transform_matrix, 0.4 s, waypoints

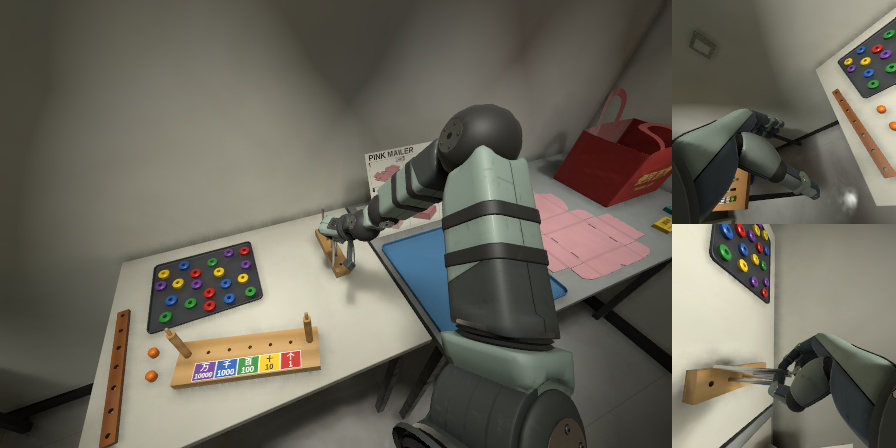R 552 -389 161, 26 -37 -89, 91 40 10, 0, tips 15 30 90, 16 46 92, 5 37 56, -8 34 51. L 541 288 308, 0 1 -100, -99 -13 0, 81, tips 13 10 103, 18 -89 104, 3 -89 105, -11 -90 102. Base. Head -38 42. Camera 120 -53 710, 58 -46 -67, -62 -78 0
right matrix: -0.323 0.909 0.262 0.552 0.836 0.404 -0.371 -0.389 -0.444 0.099 -0.891 0.161; gripper: 0.000; thumb: 0.015 0.030 0.090; index: 0.016 0.046 0.092; middle: 0.005 0.037 0.056; ring: -0.008 0.034 0.051
left matrix: 0.129 -0.992 -0.005 0.541 -0.992 -0.129 0.010 0.288 -0.010 0.003 -1.000 0.308; gripper: 0.081; thumb: 0.013 0.010 0.103; index: 0.018 -0.089 0.104; middle: 0.003 -0.089 0.105; ring: -0.011 -0.090 0.102
base: 0.000 0.000 0.000
head: -0.671 0.730

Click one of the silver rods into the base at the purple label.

right matrix: -0.475 0.814 0.334 0.551 0.756 0.572 -0.319 -0.296 -0.451 0.101 -0.887 0.172; gripper: 0.001; thumb: 0.016 0.033 0.089; index: 0.017 0.042 0.090; middle: 0.005 0.038 0.055; ring: -0.009 0.035 0.049
left matrix: 0.115 -0.993 0.004 0.541 -0.993 -0.115 0.008 0.288 -0.007 -0.005 -1.000 0.308
